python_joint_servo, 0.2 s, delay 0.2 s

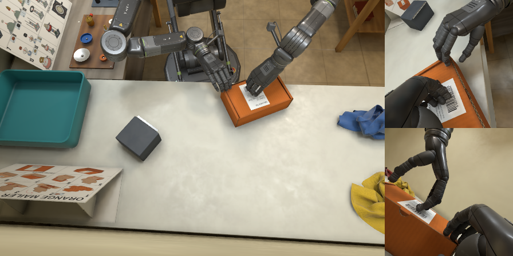R joints 84 36 -103 127 -17 -76 100, 513 -20 830, 64 25 -72, 70 18 69, 30, tips 15 24 124, 21 69 125, 4 70 125, -12 69 122, -28 72 109. L joints 97 33 -79 83 -81 80 155, 543 107 860, -12 22 -97, -23 94 24, 68, tips 15 -5 125, 21 -89 125, 5 -86 125, -12 -90 121, -27 -92 108. Torso joints 169. Base. Camera 1016 -222 1709, -38 4 -93, 21 98 -4
right.servo_j([1.468, 0.622, -1.794, 2.224, -0.295, -1.326, 1.750])
right.gripper.move(0.030)
right.move_thumb(0.015, 0.024, 0.124)
right.move_index(0.021, 0.069, 0.125)
right.move_middle(0.004, 0.070, 0.125)
right.move_ring(-0.012, 0.069, 0.122)
right.move_little(-0.028, 0.072, 0.109)
left.servo_j([1.700, 0.569, -1.372, 1.454, -1.419, 1.392, 2.713])
left.gripper.move(0.068)
left.move_thumb(0.015, -0.005, 0.125)
left.move_index(0.021, -0.089, 0.125)
left.move_middle(0.005, -0.086, 0.125)
left.move_ring(-0.012, -0.090, 0.121)
left.move_little(-0.027, -0.092, 0.108)
torso.move(0.169)
base.move(0.000, 0.000, 0.000)

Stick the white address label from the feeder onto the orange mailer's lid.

right.servo_j([1.463, 0.623, -1.796, 2.214, -0.279, -1.316, 1.756])
right.gripper.move(0.027)
right.move_middle(0.004, 0.062, 0.124)
right.move_ring(-0.012, 0.066, 0.121)
left.servo_j([1.697, 0.557, -1.383, 1.520, -1.435, 1.387, 2.793])
left.gripper.move(0.070)
left.move_index(0.021, -0.090, 0.126)
left.move_middle(0.005, -0.090, 0.126)
left.move_ring(-0.012, -0.089, 0.121)
left.move_little(-0.027, -0.092, 0.109)
